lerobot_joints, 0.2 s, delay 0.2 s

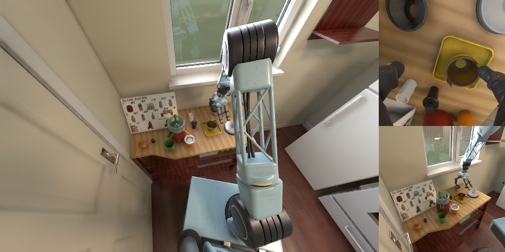R joints -23 41 -18 101 22 35 134, 753 127 169, 10 4 -99, -78 -62 -10, 116, tips 0 -71 176, 30 124 157, 0 68 178, -30 121 160. Torso joints 537. Camera 12 216 919, 59 10 -80, 17 -99 0
{"j1.pos": -23.1, "j2.pos": 40.9, "j3.pos": -17.8, "j4.pos": 101.2, "j5.pos": 22.3, "j6.pos": 35.5, "j7.pos": 134.1, "grip.pos": 76, "thumb_x.pos": 0.0, "thumb_y.pos": -71.3, "thumb_z.pos": 175.8, "index_x.pos": 30.3, "index_y.pos": 124.5, "index_z.pos": 157.0, "middle_x.pos": 0.0, "middle_y.pos": 68.1, "middle_z.pos": 177.8, "ring_x.pos": -30.3, "ring_y.pos": 121.4, "ring_z.pos": 159.9, "t1.pos": 536.6}

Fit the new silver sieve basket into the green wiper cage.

{"j1.pos": -18.9, "j2.pos": 46.6, "j3.pos": -17.9, "j4.pos": 91.7, "j5.pos": 29.8, "j6.pos": 43.6, "j7.pos": 143.4, "grip.pos": 76, "thumb_x.pos": 0.0, "thumb_y.pos": -71.5, "thumb_z.pos": 176.0, "index_x.pos": 30.3, "index_y.pos": 124.2, "index_z.pos": 157.1, "middle_x.pos": 0.0, "middle_y.pos": 68.5, "middle_z.pos": 177.8, "ring_x.pos": -30.3, "ring_y.pos": 124.9, "ring_z.pos": 156.6, "t1.pos": 536.6}
